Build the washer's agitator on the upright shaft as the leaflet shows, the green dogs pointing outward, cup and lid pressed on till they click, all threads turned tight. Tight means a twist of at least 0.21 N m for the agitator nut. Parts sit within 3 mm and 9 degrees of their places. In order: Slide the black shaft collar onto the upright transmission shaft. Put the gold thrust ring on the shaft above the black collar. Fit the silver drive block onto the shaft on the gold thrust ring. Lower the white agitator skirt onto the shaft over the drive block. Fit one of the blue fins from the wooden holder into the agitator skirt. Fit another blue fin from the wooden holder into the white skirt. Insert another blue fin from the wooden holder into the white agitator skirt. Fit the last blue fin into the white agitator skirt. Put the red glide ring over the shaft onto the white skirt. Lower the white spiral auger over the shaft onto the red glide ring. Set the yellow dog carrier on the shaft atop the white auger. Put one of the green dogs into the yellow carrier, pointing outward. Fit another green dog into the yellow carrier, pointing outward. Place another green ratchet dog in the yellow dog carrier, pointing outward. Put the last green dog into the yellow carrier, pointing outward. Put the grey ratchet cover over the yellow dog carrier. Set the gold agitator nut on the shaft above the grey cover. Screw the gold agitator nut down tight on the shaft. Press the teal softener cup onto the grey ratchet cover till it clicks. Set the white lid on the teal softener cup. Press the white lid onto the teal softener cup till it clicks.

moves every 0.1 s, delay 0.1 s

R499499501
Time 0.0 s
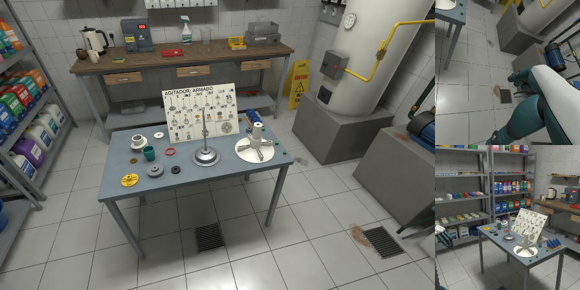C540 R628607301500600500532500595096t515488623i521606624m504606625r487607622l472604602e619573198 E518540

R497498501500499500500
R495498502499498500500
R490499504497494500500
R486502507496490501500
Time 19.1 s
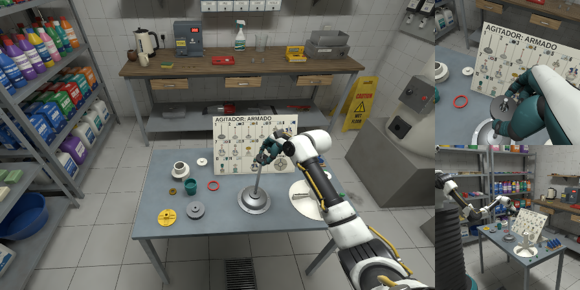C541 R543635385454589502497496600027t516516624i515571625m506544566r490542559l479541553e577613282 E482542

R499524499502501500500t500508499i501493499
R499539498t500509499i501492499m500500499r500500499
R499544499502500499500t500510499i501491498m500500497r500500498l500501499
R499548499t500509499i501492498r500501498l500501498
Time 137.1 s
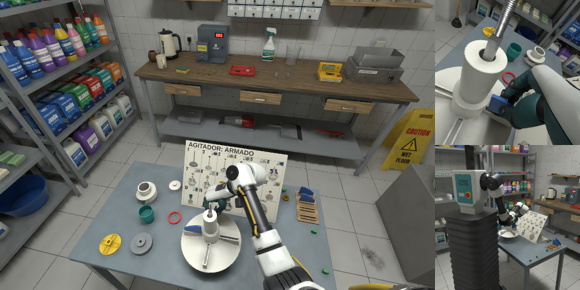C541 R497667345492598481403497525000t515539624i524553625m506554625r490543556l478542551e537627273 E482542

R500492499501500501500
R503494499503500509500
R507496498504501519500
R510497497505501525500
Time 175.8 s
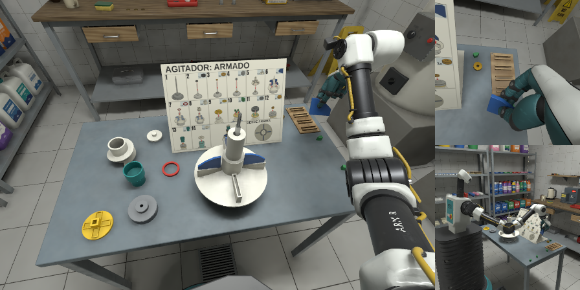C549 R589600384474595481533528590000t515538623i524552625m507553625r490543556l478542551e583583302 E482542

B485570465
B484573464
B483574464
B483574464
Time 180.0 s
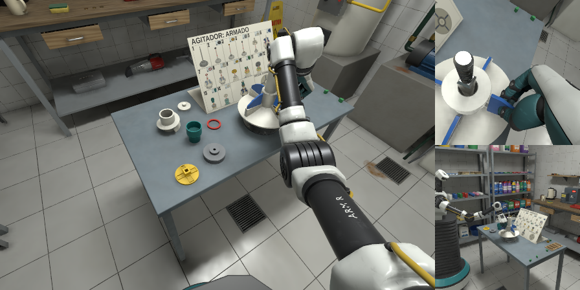C549 R564605398466594502584529546000t516538623i524552625m507552625r490543556l478542551e550584311 E482542

R500498499
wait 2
R500500499501499500500
R500502499502499500500
R501505498502499500500
R501504499502499500500
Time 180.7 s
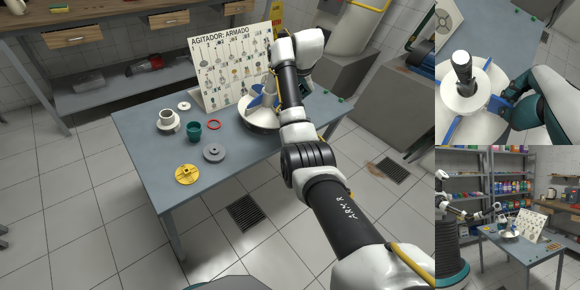C549 R564606398466594502584529547000t516538623i524552625m507552625r490543556l478542551e550584310 E482542

R502502500
R502501500
R502500500
R501499500501500499500
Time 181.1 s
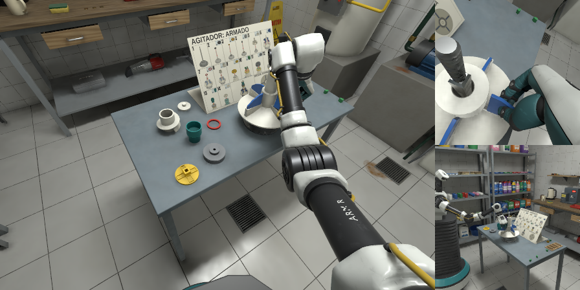C549 R565608398466594504583528548000t516538623i524552625m507552625r490543556l478542551e551586309 E482542

R497498498506500492500
R492498495511500484500
R487499492514500479500
R487499492513500479500
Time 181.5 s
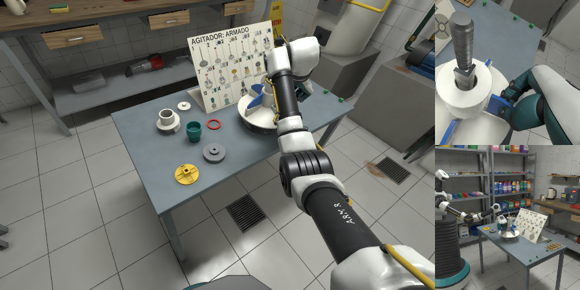C549 R564608398475596510585517550000t516538623i524552625m507552625r490543556l478542551e549590307 E482542

R491499494509500485500
hold
hold
hold
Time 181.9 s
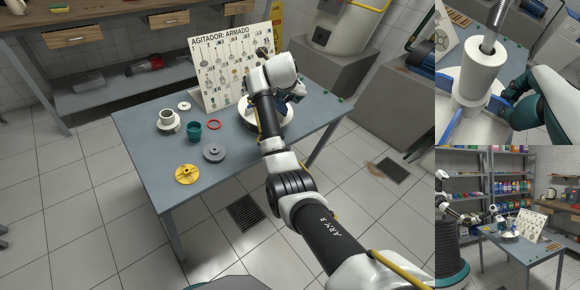C549 R562608397495597522586493550000t516538623i524552625m507552625r490543556l478542551e544599301 E482542

hold
R499499498503500501500
R499501498505499502500
R499501498506502502500
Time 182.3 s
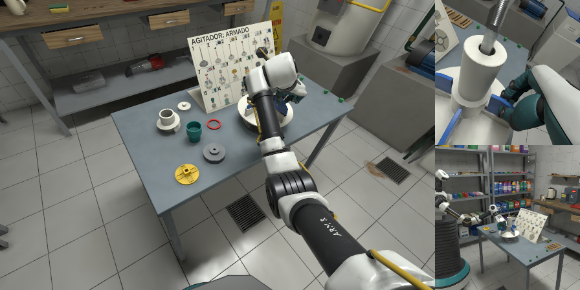C549 R562609397495597523586493550000t516538623i524552625m507552625r490543556l478542551e544599301 E482542

R499500499506504502500t506537479
R499499499505502503500
R500501498505498503500
R501501497504497503500
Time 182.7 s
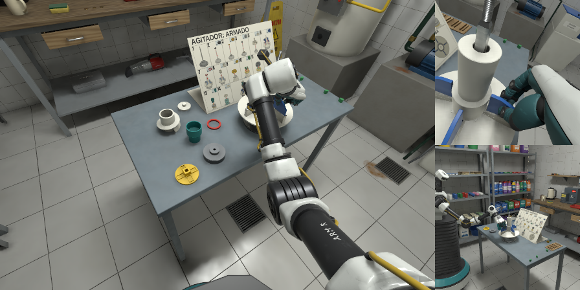C549 R562610397492595530588492547000t516538623i524552625m507552625r490543556l478542551e545602299 E482542

R501503497504498502500
R501503498503499502500
R500503498502500501500
hold
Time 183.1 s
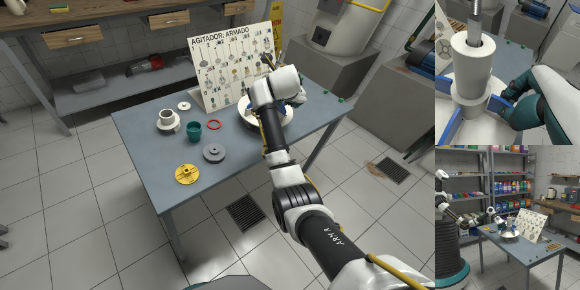C549 R562611397488593535587492550000t516538623i524552625m507552625r490543556l478542551e548605296 E482542

hold
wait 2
Rt504529486i495483491m498484490
Rt501510496i499494497m499494497
Rt500499500i499501500m500501500
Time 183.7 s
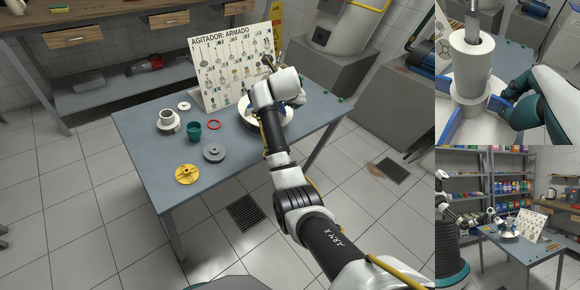C549 R562612397488593535587492549000t516538623i525552625m507552625r490543556l478542551e549605295 E482542

Rt500498500i498503500m501503500
Rt500496500i500505500m501505500
Rt499494500i500509500m500509500r500498504l500498504
Ri499508500m499507500r500499503l500499503
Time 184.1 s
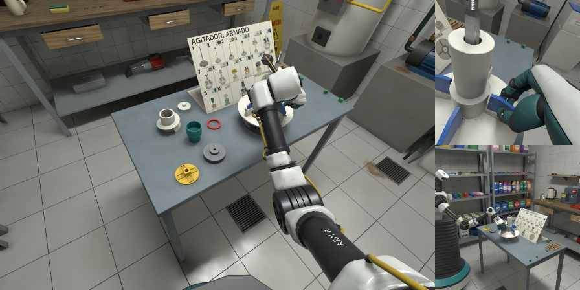C549 R562612397488593535587492549005t516535624i524555625m507555625r490543556l478542551e548605295 E482542

Rt499499501i499504500m499504500r500498507l501498506
Rr500499504l501500503
Rr500500504l500500503
Rr500500502l500500502
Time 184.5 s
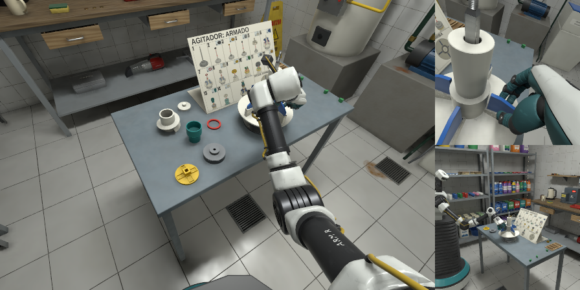C549 R562612397488593535587492549016t515531624i524562625m506562625r490541562l478540556e548605295 E482542

Rr500500502
R500496498r500500502
R502487493r500500502l501500501
R505477487r500499501
R507470482
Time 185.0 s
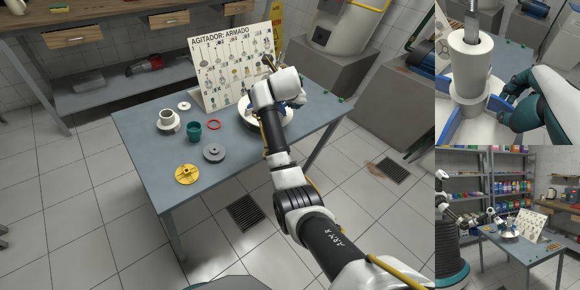C549 R562611396488593535587492549016t515531625i524562625m506562625r490541565l478540558e549605295 E482542

R507470482l500499501
R504479488
hold
hold
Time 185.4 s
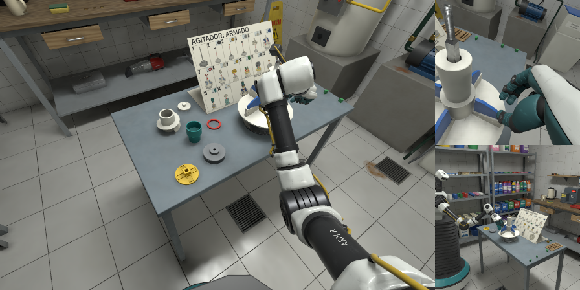C549 R565602391488593535587492549016t515531625i524562625m506562625r490540566l479539559e552605295 E482542

hold
hold
hold
Rt500496501i500506502m500496498
Rt500483502i498521503m499485486
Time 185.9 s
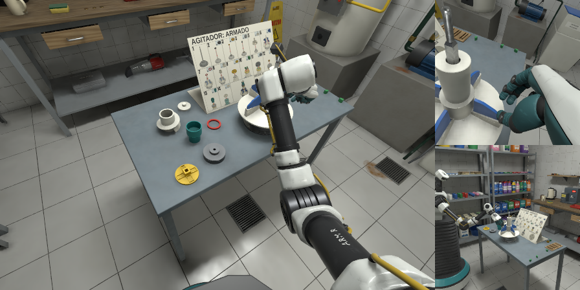C549 R565601391488593535587492549016t515531625i524562625m506562625r490540566l479539560e552604295 E482542

Rt500468501i496534501m499482468
Rt501463498i494534497m500488459
Rt500473496i494522495m501497468
Rt500486497i495510497m501500483
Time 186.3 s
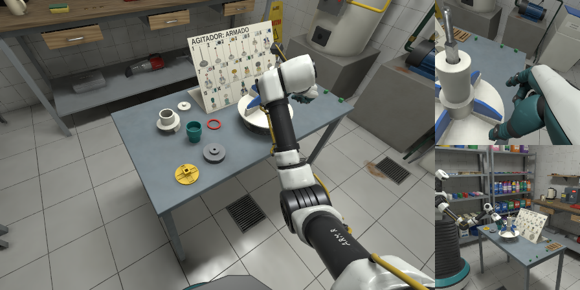C549 R565601391488593535587492549053t515502626i520596627m505543592r490540566l479539560e552604295 E482542

Rm500500493
Ri499503499
R497498497t500510501i500495501
R482497489503499498500t500511501i500484501
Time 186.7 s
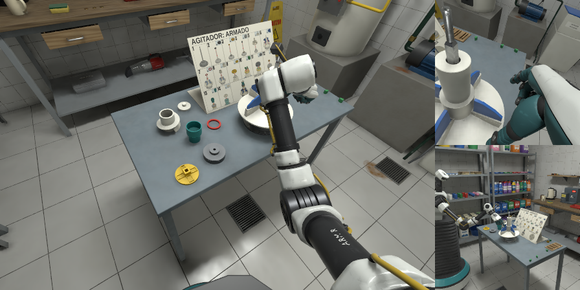C549 R565601391488593535587492549071t515488623i515605624m506544575r490540566l479539560e552604295 E482542

R464498479505498497500t500514501
R450500472507497497500t500506501i500494501m500500499
R445503471507496499500t501523500i501480500m500500497r500501498l500501498
R445510475506494501500t500505500i500492500m501500500r500501500l500501500
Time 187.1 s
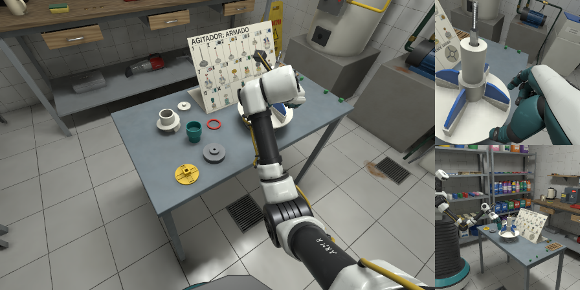C549 R552601384490591541585486551049t515503625i515590626m506544574r490540566l479539560e543610290 E482542

R445517480504492503500t501518499i501480498m500500498r500500498l501500498
R446524487502491505500t499494499i499508499m500500502r500500501l501500501
R447527493501491506500t500492499i500511500m500500501
R450533502500491507500i499514500l500500501
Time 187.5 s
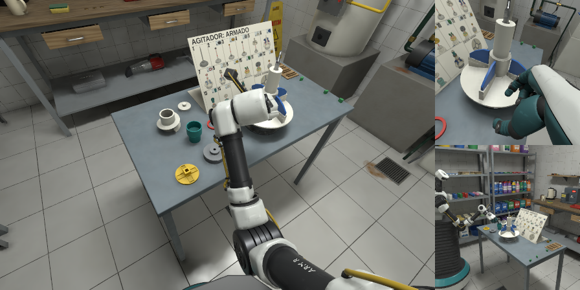C549 R531608378482588544580487559032t515514625i515579625m506544573r490540565l479539559e526617279 E482542

R455536511500491508500
R464540522501493509500t500498500
R472542530501495509500
R482540535501498508500
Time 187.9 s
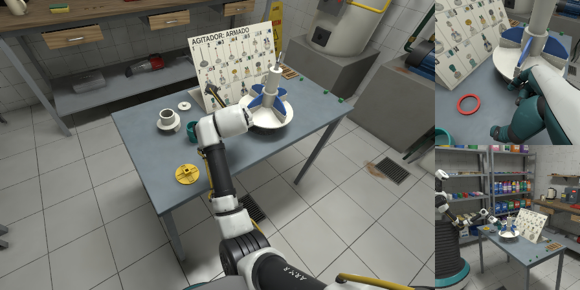C549 R514622383469585542575495566045t515505624i515588625m506544574r490541566l479539559e519617274 E482542

R489536535501500507500
R496522523502501505500
R500508510
hold
